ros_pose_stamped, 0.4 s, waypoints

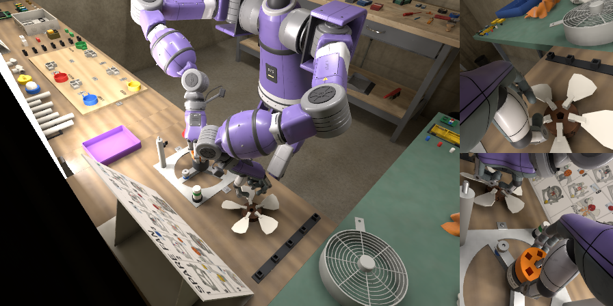R 423 44 79, 0 1 -100, 68 73 0, 51, tips 15 13 124, 24 78 125, 6 79 125, -10 42 56. L 409 261 47, 6 20 -98, 84 -54 -6, 9, tips 18 -29 106, 18 -64 108, 6 -43 75, -10 -40 67. Base. Camera 841 566 727, -52 -49 -70, -72 70 4
right_pose: {position: {x: 0.4226, y: 0.0438, z: 0.0787}, orientation: {x: -0.367, y: -0.930, z: -0.003, w: 0.002}}
right_gripper: {position: 0.0510}
right_thumb: {thumb_x: 0.0155, thumb_y: 0.0126, thumb_z: 0.1244}
right_index: {index_x: 0.0238, index_y: 0.0782, index_z: 0.1252}
right_middle: {middle_x: 0.0062, middle_y: 0.0791, middle_z: 0.1251}
right_ring: {ring_x: -0.0103, ring_y: 0.0420, ring_z: 0.0559}
left_pose: {position: {x: 0.4091, y: 0.2614, z: 0.0467}, orientation: {x: -0.873, y: -0.475, z: -0.075, w: 0.074}}
left_gripper: {position: 0.0094}
left_thumb: {thumb_x: 0.0177, thumb_y: -0.0294, thumb_z: 0.1062}
left_index: {index_x: 0.0180, index_y: -0.0643, index_z: 0.1078}
left_middle: {middle_x: 0.0063, middle_y: -0.0433, middle_z: 0.0747}
left_ring: {ring_x: -0.0100, ring_y: -0.0402, ring_z: 0.0666}
base: {forward: 0.0000, left: 0.0000, turn_left: 0.000}

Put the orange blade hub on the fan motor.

right_pose: {position: {x: 0.4225, y: 0.0438, z: 0.0784}, orientation: {x: -0.367, y: -0.930, z: -0.003, w: 0.001}}
right_gripper: {position: 0.0364}
right_thumb: {thumb_x: 0.0164, thumb_y: 0.0296, thumb_z: 0.1224}
right_index: {index_x: 0.0228, index_y: 0.0692, index_z: 0.1241}
right_middle: {middle_x: 0.0062, middle_y: 0.0701, middle_z: 0.1231}
right_ring: {ring_x: -0.0103, ring_y: 0.0430, ring_z: 0.0559}
left_pose: {position: {x: 0.4104, y: 0.2615, z: 0.0378}, orientation: {x: -0.875, y: -0.472, z: -0.076, w: 0.074}}
left_gripper: {position: 0.0097}
left_thumb: {thumb_x: 0.0177, thumb_y: -0.0292, thumb_z: 0.1063}
left_index: {index_x: 0.0180, index_y: -0.0644, index_z: 0.1079}
left_middle: {middle_x: 0.0063, middle_y: -0.0434, middle_z: 0.0748}
left_ring: {ring_x: -0.0100, ring_y: -0.0402, ring_z: 0.0667}
base: {forward: -0.0002, left: -0.0001, turn_left: 0.000}
